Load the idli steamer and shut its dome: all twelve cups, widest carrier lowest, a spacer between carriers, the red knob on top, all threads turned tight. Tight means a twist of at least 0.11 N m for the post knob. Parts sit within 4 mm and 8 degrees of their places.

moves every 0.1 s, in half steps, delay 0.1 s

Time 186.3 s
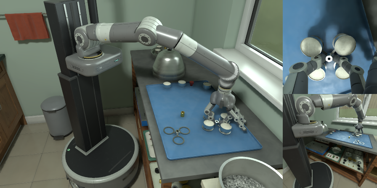C533 R598675459500600500591500459016t500478675i530622660m500517677r470621660e510567482

Ri500492506m500471486r500492506
Ri500492506r500492506
Ri500492505r500492505
R500494500i500492505r500492505
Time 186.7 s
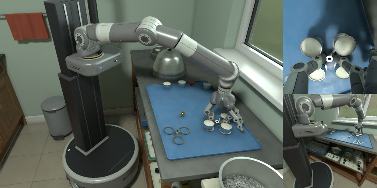C533 R598675459500600500591500459015t500478675i530612668m500517677r470612667e510567482

R500490500i500495503r500492505
R500488500i500494503r500492505
R500488500t500520492r500492504
R500490500i500495503r500493503
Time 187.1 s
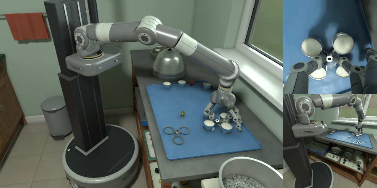C533 R598674459500600500591500459015t500479675i530603673m500517677r470602673e510566482

R500492500i500495502r500495502
R500490500r500496502
R500484500
R499472503i500497501
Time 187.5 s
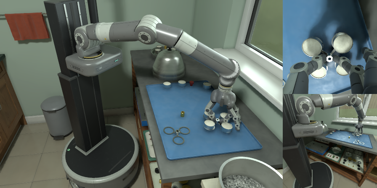C533 R598672459500600500591500459015t500479675i530597675m500517678r470595676e509564482

R497462510
R493452533500498500500
R490450557
R485452574500494500500
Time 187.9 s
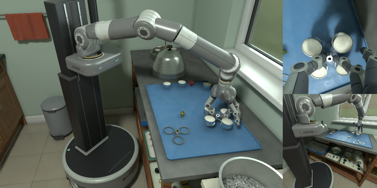C533 R597664464500600500592500460015t500479675i530595676m500517678r470594676e507554484

R485454578500490500500e483440517
R484456581501488502500
R484460583501486502500
R483462585501486502500
